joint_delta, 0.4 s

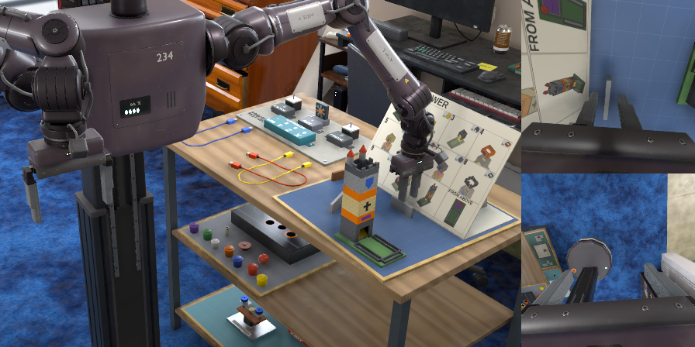R joints -14 132 36 129 -73 40 153, 366 -248 1211, 0 0 -100, 0 -100 0, 110. L joints 2 101 -66 75 -27 25 -95, 191 696 871, 0 0 -100, 3 -100 0, 31. Torso joints 829. Base. Camera 1440 -571 1861, -74 48 -48, 53 85 2

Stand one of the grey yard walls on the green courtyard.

L489432521438487486473500 B500500500
